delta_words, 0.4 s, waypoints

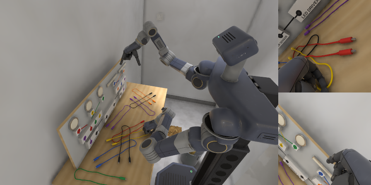R -48 415 869, 0 100 0, -100 0 5, 72, tips 15 -12 123, 15 105 124, 6 44 74, -10 40 66, -21 39 60. L 89 878 690, -2 99 -14, 99 0 -16, 0, tips 17 -39 107, 19 -52 108, 7 -44 65, -10 -42 58, -22 -41 53. Base. Camera 878, 1 59 80, 100 -2 0

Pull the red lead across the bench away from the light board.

R right 1 close 1t500500500i500500500m500500500r500500500l501500500 L left 2 up 2 open 59t496544517i496451517m500501508r500501505l501500505 B500500500
